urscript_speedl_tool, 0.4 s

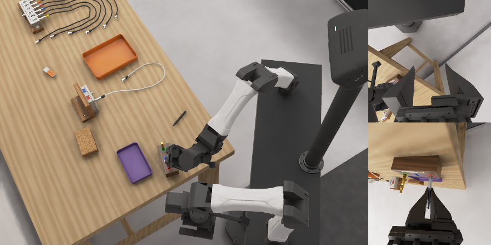R -126 1502 618, -82 56 12, -8 9 -99, 8. L 19 1381 367, -4 100 2, -18 1 -98, 75. Camera 1577, -4 88 46, 100 5 0

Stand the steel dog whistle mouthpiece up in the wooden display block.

speedl(in_tool([0.015, 0.003, 0.013, 0.01, 0.00, -0.01]), a=5) # right
rq_move(255) # right
speedl(in_tool([0.000, 0.000, 0.000, 0.00, 0.00, 0.00]), a=5) # left
rq_move(0) # left
